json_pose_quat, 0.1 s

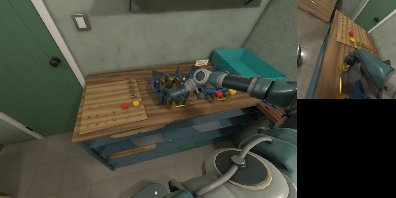R 421 -369 71, 0 -1 -100, 60 80 -1, 35, tips 15 22 125, 24 72 125, 7 72 125, -10 40 66, -21 40 59. Base. Head -28 48. Camera 121 -43 582, 59 -31 -75, -47 -88 0
{"arm": {"position": [0.421, -0.369, 0.071], "rotation": [0.000, -0.317, -0.948, 0.004], "gripper": 0.035, "thumb": [0.015, 0.022, 0.125], "index": [0.024, 0.072, 0.125], "middle": [0.007, 0.072, 0.125], "ring": [-0.010, 0.040, 0.066], "little": [-0.021, 0.040, 0.059]}, "base": [0.000, 0.000, 0.000], "head": [-0.488, 0.838]}

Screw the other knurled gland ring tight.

{"arm": {"position": [0.422, -0.368, 0.071], "rotation": [0.000, -0.097, -0.995, 0.000], "gripper": 0.036, "middle": [0.006, 0.072, 0.125], "ring": [-0.010, 0.040, 0.065]}}
